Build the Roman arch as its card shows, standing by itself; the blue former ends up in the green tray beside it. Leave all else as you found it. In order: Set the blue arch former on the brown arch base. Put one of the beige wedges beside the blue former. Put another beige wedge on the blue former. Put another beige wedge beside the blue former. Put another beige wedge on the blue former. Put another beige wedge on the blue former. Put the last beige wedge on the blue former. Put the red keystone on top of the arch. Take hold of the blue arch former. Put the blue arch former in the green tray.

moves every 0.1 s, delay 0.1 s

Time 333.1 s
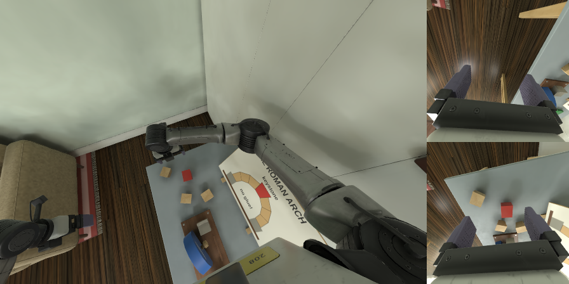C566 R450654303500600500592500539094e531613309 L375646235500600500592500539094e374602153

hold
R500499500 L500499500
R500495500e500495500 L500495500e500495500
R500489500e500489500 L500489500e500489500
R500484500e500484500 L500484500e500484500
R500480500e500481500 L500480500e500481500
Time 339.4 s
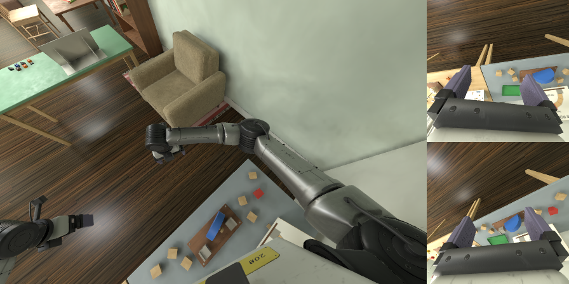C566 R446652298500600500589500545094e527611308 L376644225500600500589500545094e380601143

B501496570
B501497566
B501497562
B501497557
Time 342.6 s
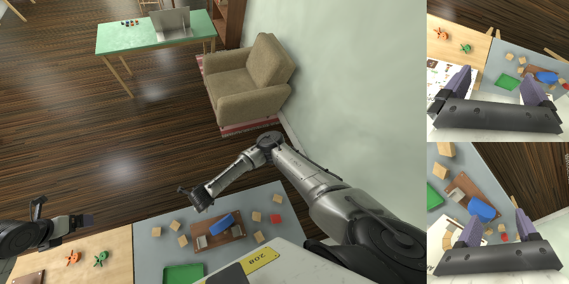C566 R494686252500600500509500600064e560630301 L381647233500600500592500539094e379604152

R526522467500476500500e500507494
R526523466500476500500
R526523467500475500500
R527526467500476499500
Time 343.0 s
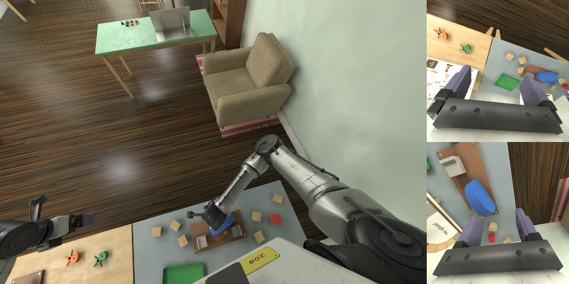C566 R504694240499600500477499597064e560632299 L381647233500600500592500539094e379603152

R526529467500480499500
R521530473499486500500
R515529481499492500500
R509523490500497500500
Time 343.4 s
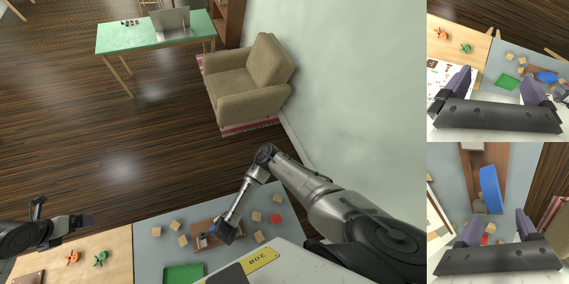C566 R515708227500600500451500587064e560639291 L381647233500600500592500539094e379603152

R505516494e499505494
R502507498e498501498
hold
R500500500
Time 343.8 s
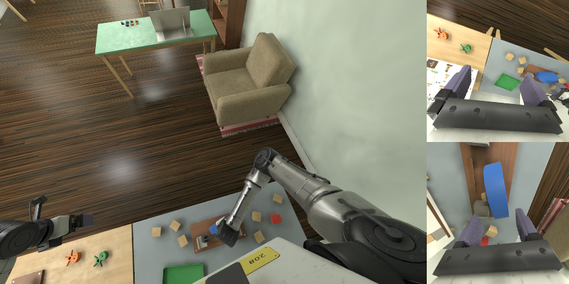C566 R516712225500600500451500587064e560641289 L381647233500600500592500539094e379603152

hold
R500500500
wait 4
R498508500500499500500
R495516500e504508490
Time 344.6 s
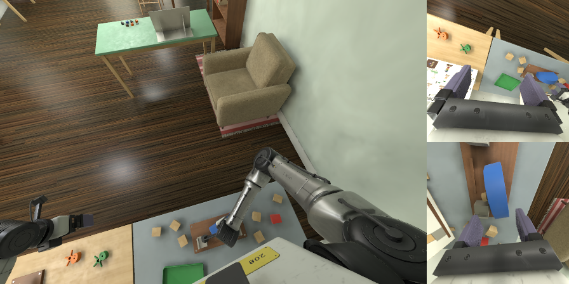C566 R516714225500600500450500587064e559641289 L381647233500600500592500539094e379604152

R496525499e510513484
R498531499500499500500e507512484
R500530501e501509488
R499523501500500500460
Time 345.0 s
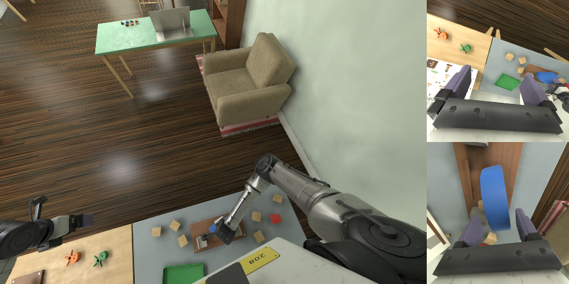C566 R515724225500600500449500586064e562645284 L381647233500600500592500539094e379604152

R500516500500500500460
R500511499500500500460
R500506500
hold
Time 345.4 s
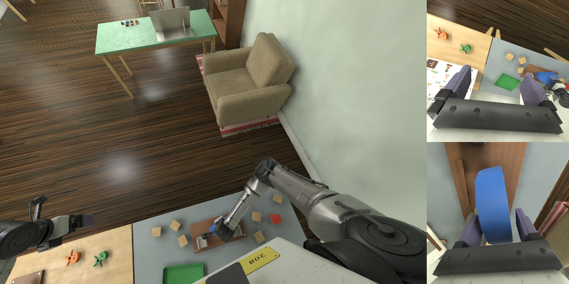C566 R515731225500600500449500586062e561647281 L381647233500600500592500539094e379603152

R500500500500500500460
R500500500500500500460
R500500500500500500460
hold
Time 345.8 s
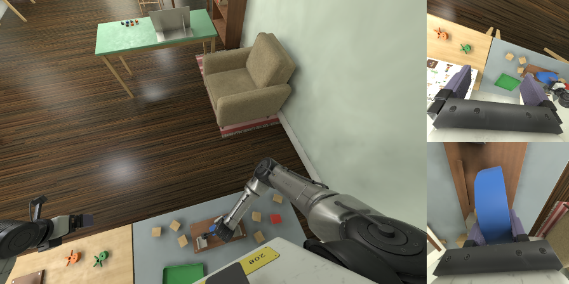C566 R514731225500600500449500586040e561647280 L381647233500600500592500539094e379603152

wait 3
R500488500500499500500
R500477500500497500500
R499477499500488500500
R499483497500479500500e495495507
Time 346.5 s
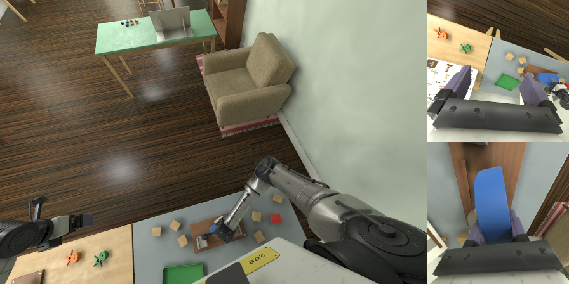C566 R515726225500600500448500585040e562646283 L381647233500600500592500539094e379603152

R498489496499474500500e497497503
R499492496499473500500e498499501
R498494496499473501500e496499501
R498494495499473501500e496500500
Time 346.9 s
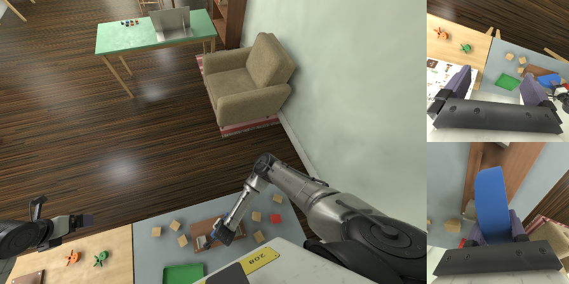C566 R514721223500600499418501557040e559645285 L381647234500600500592500539094e379604152

R498495495500473500500e495499500
R499495496500473500500e497500498
R498495495499473500500e501502497
R499495495499473500500e498501498
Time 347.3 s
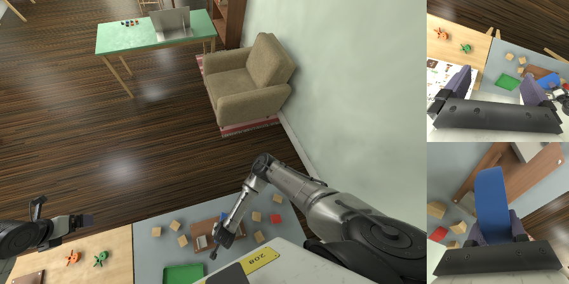C566 R513719221500600499402500520040e558645284 L381647233500600500592500539094e379603152

R499495495499473500500e497501499
R498495495499473500500e494500500
R498496494499473500500e495501498
R498496495500473500500e493499499
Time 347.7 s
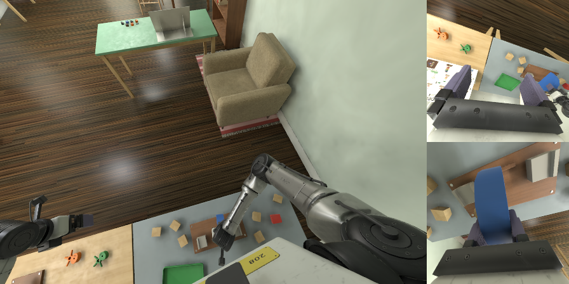C566 R513717219501600497402500479040e556645284 L381647233500600500592500539094e379603152

R499495495500473500500e495500498
R498495495499473500500e494499499
R499496494499473500500e495501498
R498496495500473500500e493500498
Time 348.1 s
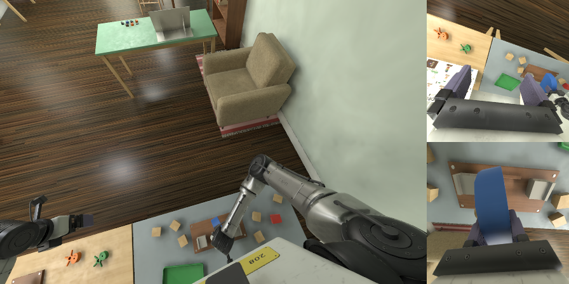C566 R512715217502600497419500442040e554645283 L381647233500600500592500539094e379604152

R499496495500473499500e495501497
R498495495499473499500e493500498
R498496495499473499500e494501497
R498496495500473500500e490499498
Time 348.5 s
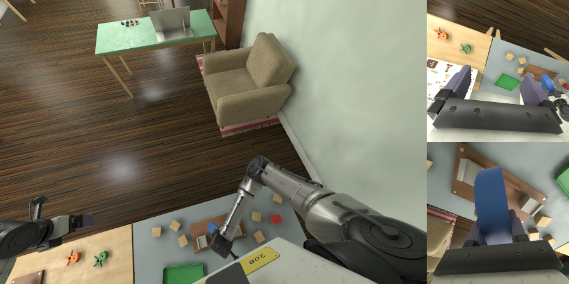C566 R511714214504600498448500414040e551645282 L381647233500600500592500539094e379604152

R499496494500473500500e488497499
R499496495500473499500e490499498
R498496495500473499500e492500497
R498497494499473499500e496503494
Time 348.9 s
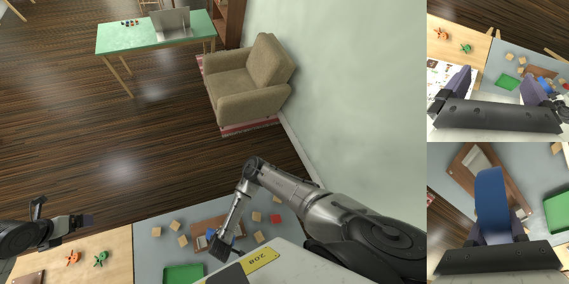C566 R511713212505600500487500401040e547645281 L381647233500600500592500539094e379604152

R498500494499474500500e501505492
R498505495500477500500e499505492
R499509498500485500500e497502495
R499510500500493500500
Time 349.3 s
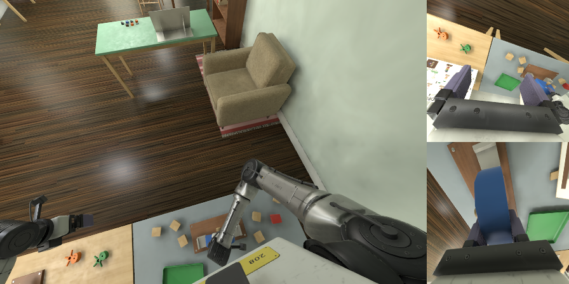C566 R510714210505600501523500403040e546646278 L381647233500600500592500539094e379604152

R501507501
hold
hold
hold
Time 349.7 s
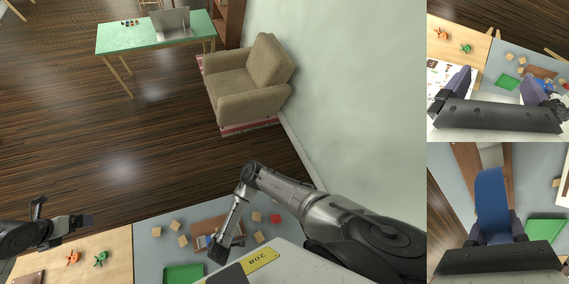C566 R510716210505600501526500403040e546646278 L381647233500600500592500539094e379604152

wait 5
R499505500e503503496
R499510500e507506493
R500510499e509507492
R500507499e508506493
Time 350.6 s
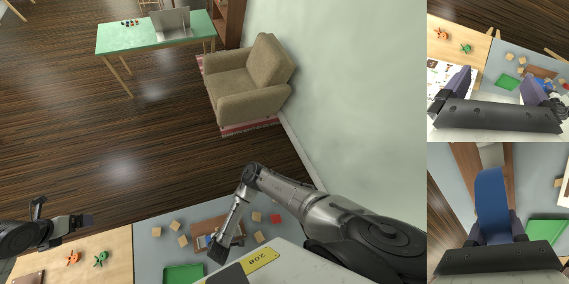C566 R510719210506600501526500403040e547648276 L381647233500600500592500539094e379604152

R498505500e504504495
R497503499
R499504500500500502500
R502506501499500504500
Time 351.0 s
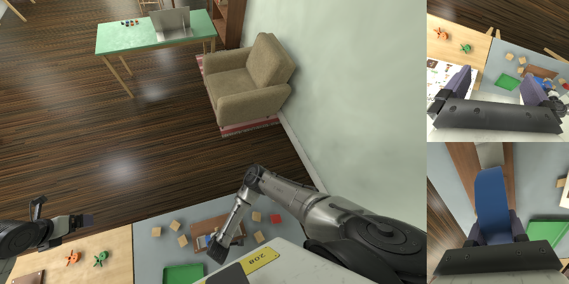C566 R509721210505600501526500403040e550649274 L381647233500600500592500539094e379603152

R503511501499500504500
R503515501499500503500
R502517500
R501515500
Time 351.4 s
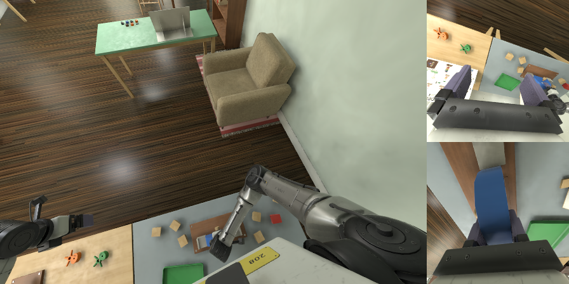C566 R510727210500600500526500403040e552650273 L381647233500600500592500539094e379603152

R500509500
R500503500
R501501498
R501500496
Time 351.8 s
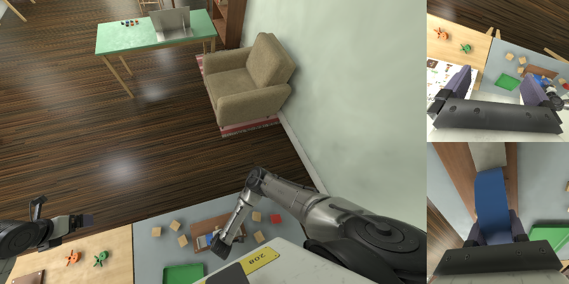C566 R510731210500600500526500403040e552651272 L381647233500600500592500539094e379603152

hold
hold
hold
R501501500500500500524
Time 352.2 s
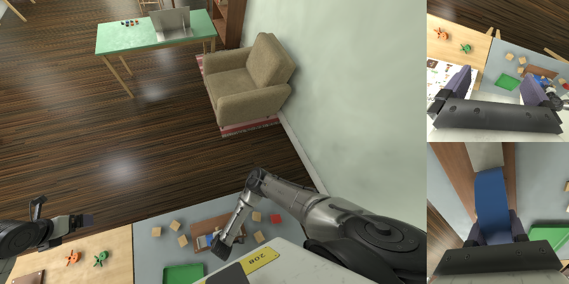C566 R511731209500600500526500403040e552651271 L381647233500600500592500539094e379603152

hold
hold
hold
hold
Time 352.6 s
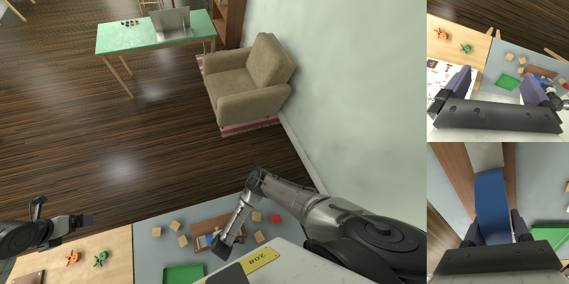C566 R511731209499600500526500403053e552651272 L381647233500600500592500539094e379604152

hold
hold
hold
R500485500
R501469501
